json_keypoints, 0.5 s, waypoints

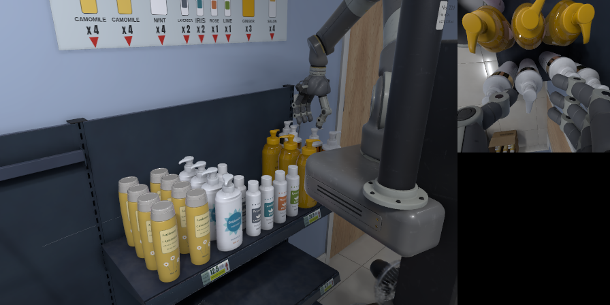R 623 -224 293, 8 0 -100, 99 14 8, 51, tips 0 -38 176, 30 36 178, 0 36 178, -30 36 178. Base. Camera -368 568 601, 86 -38 -33, -41 -91 -3
{"arm": {"points": [613.4, -224.6, 412.5, 588.1, -229.2, 290.0, 658.2, -219.2, 295.8], "thumb": [0.0, -38.1, 176.2], "index": [30.3, 36.2, 177.8], "middle": [0.0, 36.3, 178.1], "ring": [-30.3, 35.7, 177.9]}, "base": [0.0, 0.0, 0.000]}

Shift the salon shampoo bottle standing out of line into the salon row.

{"arm": {"points": [636.5, -206.7, 416.8, 615.4, -190.9, 294.4, 671.5, -234.8, 299.9], "thumb": [0.0, -38.4, 176.2], "index": [30.3, 36.4, 177.8], "middle": [0.0, 36.5, 178.1], "ring": [-30.3, 35.9, 177.9]}}
